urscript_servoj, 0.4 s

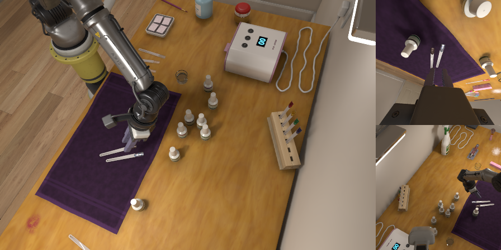R joints -21 35 22 80 -29 63 -45, 439 62 96, -9 -49 -87, 99 -11 -4, 18. Camera 783 168 775, -43 11 -89, 38 92 -7
servoj([-0.3710, 0.6106, 0.3850, 1.4027, -0.4999, 1.0917, -0.7931])
rq_move(197)

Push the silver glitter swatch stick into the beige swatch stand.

servoj([-0.3511, 0.6828, 0.4367, 1.3816, -0.5419, 1.0206, -0.6338])
